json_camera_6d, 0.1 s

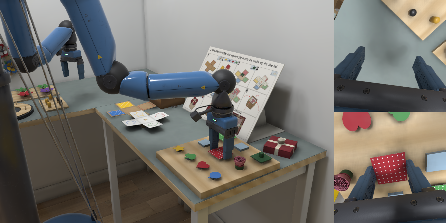R 168 122 1007, 3 93 37, -49 -31 82, 60. L -459 -178 1566, 3 93 37, -86 -17 49, 94. Base. Camera 533, -3 -93 -37
{"right": {"position": [0.168, 0.122, 1.007], "rotation": [-0.872, 0.209, -0.443, -0.489, -0.309, 0.816], "gripper": 0.060}, "left": {"position": [-0.459, -0.178, 1.566], "rotation": [-0.513, 0.332, -0.792, -0.858, -0.166, 0.486], "gripper": 0.094}, "base": [0.000, 0.000, 0.000]}

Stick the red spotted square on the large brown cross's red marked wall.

{"right": {"position": [0.168, 0.115, 1.005], "rotation": [-0.872, 0.208, -0.443, -0.489, -0.309, 0.816], "gripper": 0.058}, "left": {"position": [-0.459, -0.178, 1.566], "rotation": [-0.513, 0.332, -0.792, -0.858, -0.166, 0.486], "gripper": 0.094}, "base": [0.000, 0.000, 0.000]}
